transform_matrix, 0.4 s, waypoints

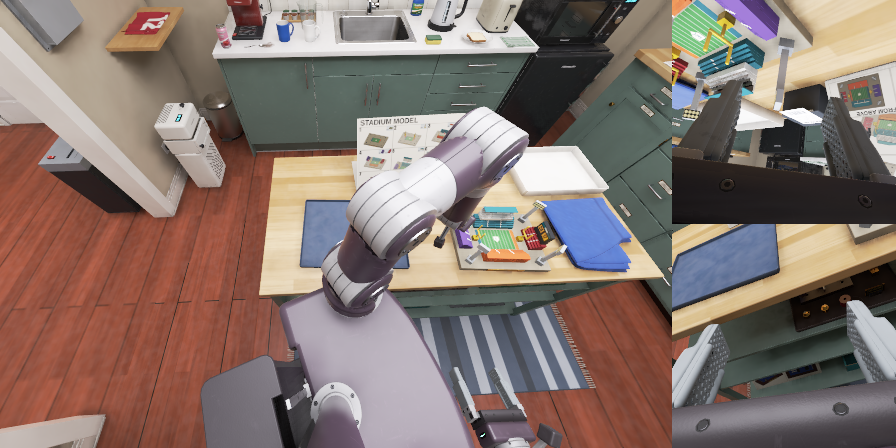R 249 -86 194, 29 87 -39, 90 -38 -19, 94. L 475 289 191, 60 23 -77, -36 93 0, 64. Base. Head 67 60. Camera -49 45 864, 20 47 -86, 92 -38 0
right matrix: 0.320 0.903 0.287 0.249 0.299 -0.383 0.874 -0.086 0.899 -0.194 -0.393 0.194; gripper: 0.094
left matrix: -0.718 -0.356 0.598 0.475 -0.276 0.934 0.225 0.289 -0.639 -0.003 -0.770 0.191; gripper: 0.064
base: 0.000 0.000 0.000
head: 1.177 1.045

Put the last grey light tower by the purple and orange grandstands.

right matrix: 0.321 0.903 0.286 0.249 0.299 -0.384 0.874 -0.086 0.899 -0.195 -0.393 0.194
left matrix: -0.714 -0.366 0.597 0.434 -0.282 0.931 0.233 0.363 -0.641 -0.002 -0.768 0.196
head: 1.175 1.046
